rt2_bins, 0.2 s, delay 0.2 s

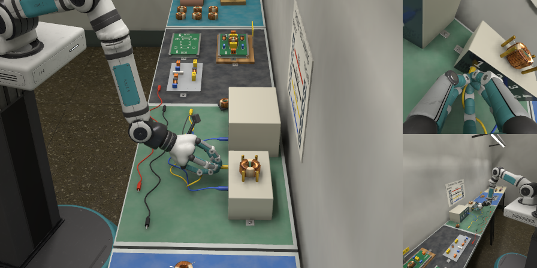R 715 -26 50, 82 27 -51, 14 -95 -27, 1, tips 0 -5 144, 7 -2 146, 4 7 146, -7 9 148, -10 -4 149. Base. Camera 1150 -1271 1037, -30 78 -55, 94 35 -1

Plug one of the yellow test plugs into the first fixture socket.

0 128 128 128 128 128 128 195 128 129 127 127 128 127 127 127 127 129 127 127 128 128 127 128 128 128
